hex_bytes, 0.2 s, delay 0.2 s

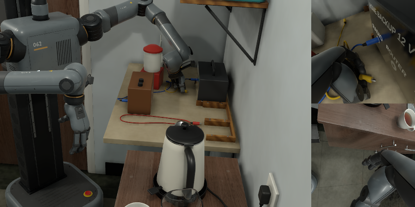R -254 693 1038, -51 82 27, 60 56 -57, 96, tips 17 -13 122, 29 106 124, 6 107 124, -18 107 121. L 173 798 1605, 31 94 -14, 4 -16 -99, 4, tips 17 -31 108, 25 -59 110, 6 -44 75, -13 -40 67. Base. Camera 798, 2 48 88, 100 -5 0

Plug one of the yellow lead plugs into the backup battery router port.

800800800800800800000800800800800800800800800800800800800800800800800800800FFF8017D67EF7FE81E7F58008017F18007FF7F3800800800
